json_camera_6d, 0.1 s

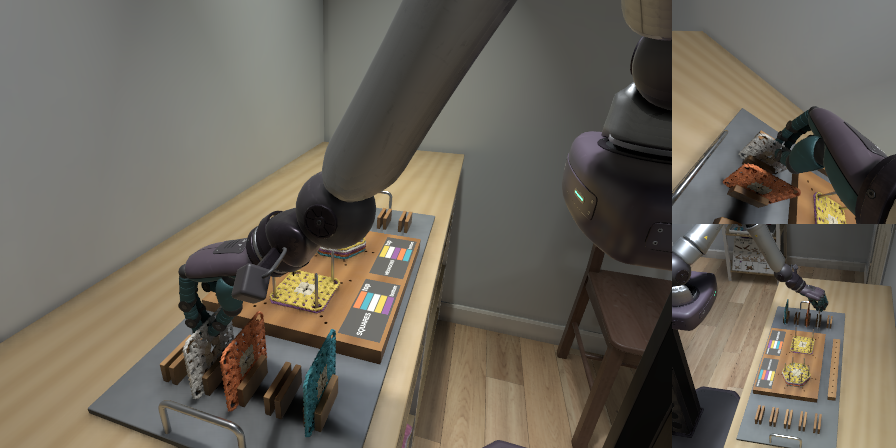R -157 124 492, -23 84 49, -91 -36 18, 0, tips 15 39 124, 24 54 125, 6 55 125, -10 40 63, -21 39 57. Base. Camera 421, 0 -90 -43
{"arm": {"position": [-0.157, 0.124, 0.492], "rotation": [-0.334, 0.407, -0.850, -0.913, -0.364, 0.185], "gripper": 0.000, "thumb": [0.015, 0.039, 0.124], "index": [0.024, 0.054, 0.125], "middle": [0.006, 0.055, 0.125], "ring": [-0.010, 0.040, 0.063], "little": [-0.021, 0.039, 0.057]}, "base": [0.000, 0.000, 0.000]}

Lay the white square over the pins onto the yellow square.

{"arm": {"position": [-0.157, 0.105, 0.483], "rotation": [-0.334, 0.407, -0.850, -0.913, -0.365, 0.185], "gripper": 0.000, "thumb": [0.017, 0.054, 0.118], "index": [0.022, 0.045, 0.122], "middle": [0.005, 0.048, 0.122], "ring": [-0.010, 0.040, 0.060], "little": [-0.020, 0.039, 0.055]}, "base": [0.000, 0.000, 0.000]}
